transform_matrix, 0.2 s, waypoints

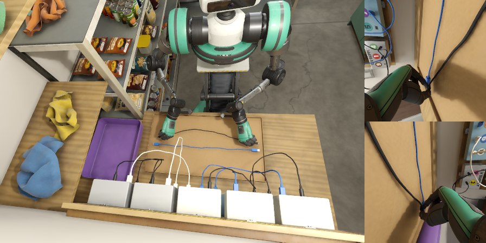R 417 -327 32, 16 -69 -71, 97 23 -1, 0, tips 15 36 124, 16 57 126, 7 44 70, -10 40 62, -21 39 55. L 432 162 32, 14 69 -71, -98 19 0, 0, tips 15 -36 124, 16 -57 125, 6 -44 69, -10 -40 61, -20 -39 55. Base. Camera 770 -41 1034, -40 -16 -90, -9 99 -14
right matrix: -0.169 0.973 0.158 0.417 0.685 0.231 -0.691 -0.327 -0.709 -0.008 -0.705 0.032; gripper: 0.000; thumb: 0.015 0.036 0.124; index: 0.016 0.057 0.126; middle: 0.007 0.044 0.070; ring: -0.010 0.040 0.062; little: -0.021 0.039 0.055
left matrix: -0.135 -0.981 0.140 0.432 -0.697 0.194 0.691 0.162 -0.705 -0.004 -0.710 0.032; gripper: 0.000; thumb: 0.015 -0.036 0.124; index: 0.016 -0.057 0.125; middle: 0.006 -0.044 0.069; ring: -0.010 -0.040 0.061; little: -0.020 -0.039 0.055
base: 0.000 0.000 0.000

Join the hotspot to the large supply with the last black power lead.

right matrix: -0.209 0.971 0.118 0.436 0.680 0.231 -0.696 -0.323 -0.703 -0.065 -0.708 0.057; thumb: 0.015 0.040 0.123; index: 0.017 0.052 0.124; middle: 0.007 0.044 0.067; ring: -0.010 0.040 0.060; little: -0.020 0.040 0.054
left matrix: -0.172 -0.980 0.102 0.447 -0.689 0.194 0.698 0.159 -0.704 0.050 -0.709 0.056; gripper: 0.001; thumb: 0.016 -0.043 0.122; index: 0.017 -0.052 0.123; middle: 0.006 -0.044 0.067; ring: -0.010 -0.040 0.059; little: -0.020 -0.040 0.053
